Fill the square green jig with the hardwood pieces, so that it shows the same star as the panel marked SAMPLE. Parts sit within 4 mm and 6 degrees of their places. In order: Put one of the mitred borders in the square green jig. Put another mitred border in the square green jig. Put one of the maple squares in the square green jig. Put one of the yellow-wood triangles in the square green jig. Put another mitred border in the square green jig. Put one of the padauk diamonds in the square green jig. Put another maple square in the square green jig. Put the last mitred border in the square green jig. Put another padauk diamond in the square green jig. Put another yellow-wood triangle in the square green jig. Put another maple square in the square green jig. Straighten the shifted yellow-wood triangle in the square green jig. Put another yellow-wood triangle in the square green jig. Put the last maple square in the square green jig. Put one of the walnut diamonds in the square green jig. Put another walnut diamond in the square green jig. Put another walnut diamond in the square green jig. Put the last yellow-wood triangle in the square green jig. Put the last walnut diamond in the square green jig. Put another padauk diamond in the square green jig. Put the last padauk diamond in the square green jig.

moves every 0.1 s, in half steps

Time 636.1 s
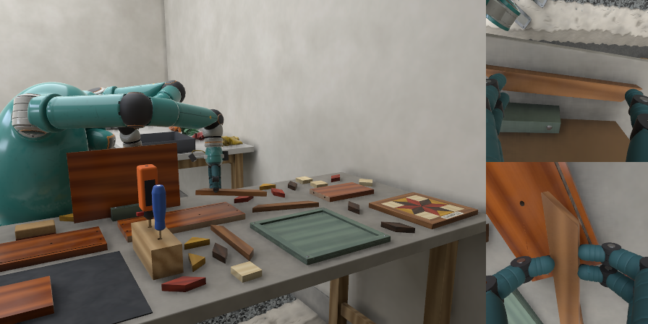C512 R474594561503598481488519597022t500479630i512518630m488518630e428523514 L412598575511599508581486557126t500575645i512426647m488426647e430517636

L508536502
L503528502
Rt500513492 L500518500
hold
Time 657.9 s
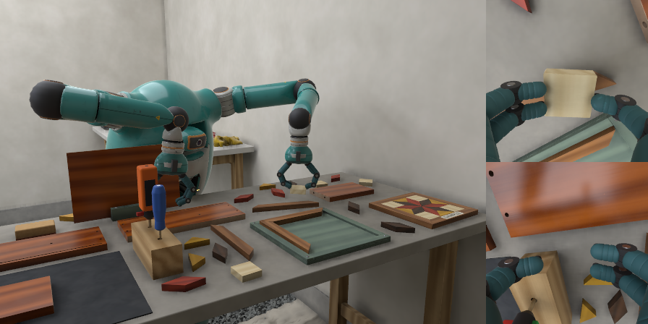C512 R446588511487599494592514537046t500468630i512531631m488531631e387515485 L543594572500600501598501480044t500533631i512472631m488472631e557517642

L479500398497526501500t500486494i500511496m500511496
L479500400499524502500
L481500406500524500500
L483500414498522499500
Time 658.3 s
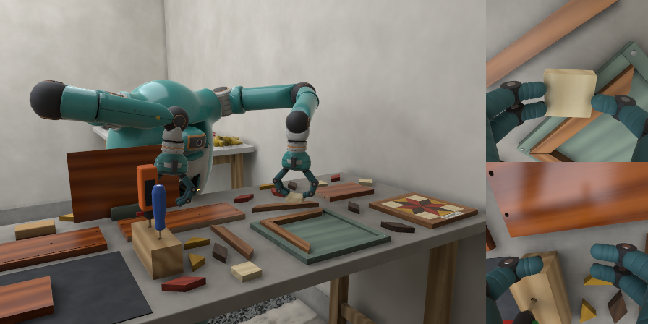C512 R446588511487599494592514537046t500468630i512531631m488531631e387515485 L539595553499600501593501463044t500533631i512472631m488472631e552520621

L486500428498518499500
L490500444498514499500
L492500460498510499500
L495500478498506499500
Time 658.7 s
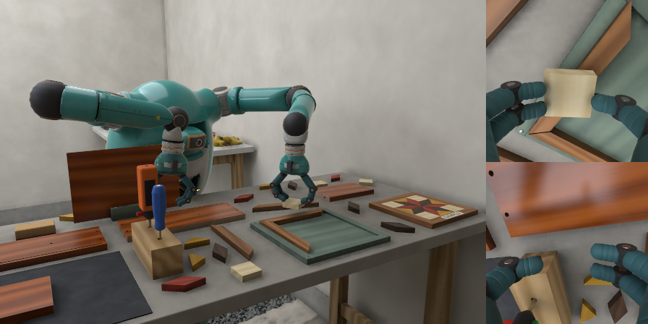C512 R446588511487599494592514537046t500468630i512531631m488531631e387515485 L536594537500600501587501451044t500533631i512472631m488472631e547523609

hold
hold
hold
B500501499
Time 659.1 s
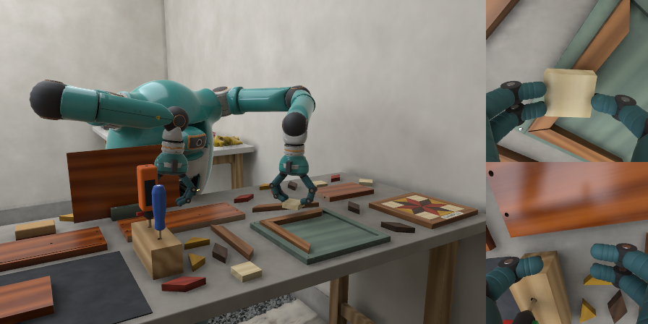C512 R446588511487599494592514537046t500468630i512531631m488531631e387515485 L536594536500600500587500450044t500533631i512472631m488472631e547523608

B500504494
B500509487
B500515480
B500520474
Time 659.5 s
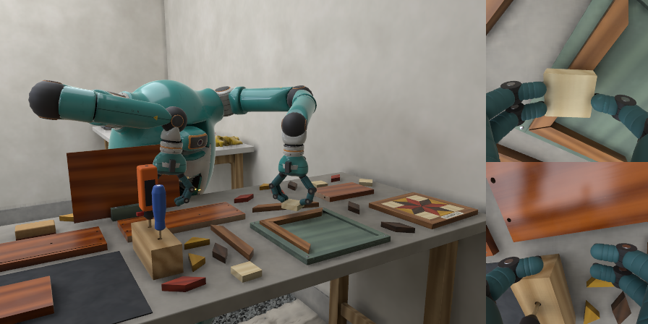C512 R445588513487599495593514534046t500468630i512531631m488531631e385515489 L535594535500600500585500447044t500533631i512472631m488472631e549523606

B501524468
B501528463
B501531459
B502533456
